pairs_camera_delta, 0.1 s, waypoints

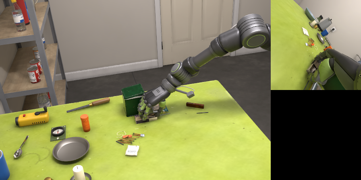R 65 102 1295, -14 80 59, -90 14 -40, 53, tips 16 17 113, 25 85 113, 7 87 114, -12 86 111, -28 85 96. Camera 764, -9 -86 -50

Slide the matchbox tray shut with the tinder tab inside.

position x=-3 y=+2 z=-1 rotation rx=+0.1 ry=-0.5 rz=+0.2 grip=-18 thumb thumb_x=+1 thumb_y=+12 thumb_z=-2 index index_x=+0 index_y=-6 index_z=+1 middle middle_x=+0 middle_y=-4 middle_z=+0 ring ring_x=+0 ring_y=-4 ring_z=+0 little little_x=+0 little_y=-3 little_z=+1
